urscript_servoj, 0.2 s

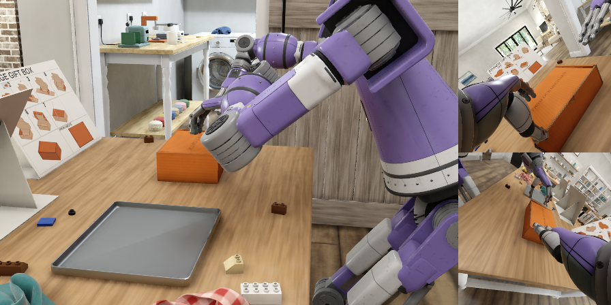R joints 44 71 -10 77 108 -88 -83, 420 -453 891, 0 0 -100, 27 96 0, 28, tips 56 104 74, 27 143 97, 5 151 106, -18 145 97. L joints 77 12 -80 122 3 -96 68, 422 -105 899, 25 -6 -97, -91 32 -26, 73, tips 15 -3 124, 21 -91 125, 4 -90 125, -13 -91 122. Torso joints 416. Base. Camera 129 1193 1248, 18 -94 -29, -98 -19 1
servoj([0.7659, 1.2363, -0.1821, 1.3389, 1.8767, -1.5357, -1.4538]) # right
rq_move(180) # right
set_thumb([0.056, 0.104, 0.074]) # right
set_index([0.027, 0.143, 0.097]) # right
set_middle([0.005, 0.151, 0.106]) # right
set_ring([-0.018, 0.145, 0.097]) # right
servoj([1.3359, 0.2129, -1.3940, 2.1339, 0.0538, -1.6809, 1.1825]) # left
rq_move(62) # left
set_thumb([0.015, -0.003, 0.124]) # left
set_index([0.021, -0.091, 0.125]) # left
set_middle([0.004, -0.090, 0.125]) # left
set_ring([-0.013, -0.091, 0.122]) # left
set_torso([0.416])
set_base([0.000, 0.000, 0.0000])

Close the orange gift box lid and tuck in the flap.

servoj([0.7664, 1.2362, -0.1829, 1.3393, 1.8755, -1.5358, -1.4530]) # right
rq_move(179) # right
set_middle([0.005, 0.154, 0.101]) # right
servoj([1.3839, 0.4087, -1.2977, 2.2300, 0.2977, -1.5321, 1.0337]) # left
set_index([0.022, -0.091, 0.125]) # left
